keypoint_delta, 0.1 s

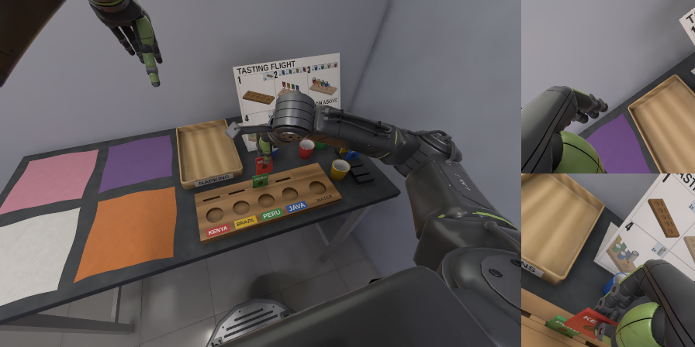R 13 393 385, -1 100 -1, -25 1 97, 0, tips 14 38 124, 24 53 126, 6 54 125, -10 43 56, -22 42 51. L -224 180 443, 0 100 0, 31 0 -95, 96, tips 15 12 123, 21 -106 124, 4 -106 125, -13 -107 122, -28 -104 102. Base. Head -18 50. Camera 552, 0 77 64, 100 0 0

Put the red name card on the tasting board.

R461500489499501495497501504t502517494i498491497m499493497r500500500l500500500 L500500500 B500500500
